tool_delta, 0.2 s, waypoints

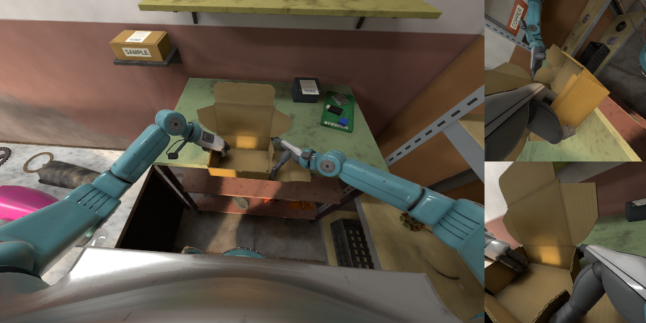R 88 506 344, -83 55 -9, -6 6 100, 96, tips 15 -36 106, 21 130 107, 4 131 108. L -98 518 374, 0 97 26, -100 -1 4, 15, tips 11 -31 124, 22 -60 123, 4 -61 122. Base. Head 4 57. Camera 1339, 0 84 54, 100 0 0

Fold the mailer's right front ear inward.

R500501500500500500500t502501500i500500500m500499500 L500500500500500500499t500501500i500499500m500499500 B500500500
